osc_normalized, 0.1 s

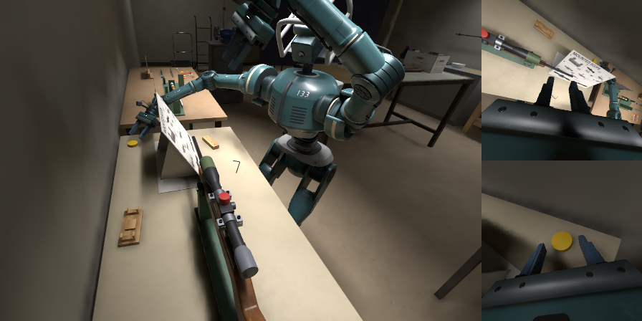R 524 -599 46, 79 22 -57, 26 -96 -1, 64. L 454 32 509, 32 -41 -86, -22 -91 35, 30. Base. Camera 878 526 629, -59 -59 -55, -74 67 7

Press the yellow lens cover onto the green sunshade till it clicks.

[0.034, 0.018, -0.042, 0.000, 0.000, 0.000, -0.16, 0.000, 0.000, 0.000, 0.000, 0.000, 0.000, 0.45, 0.000, 0.000, 0.000]
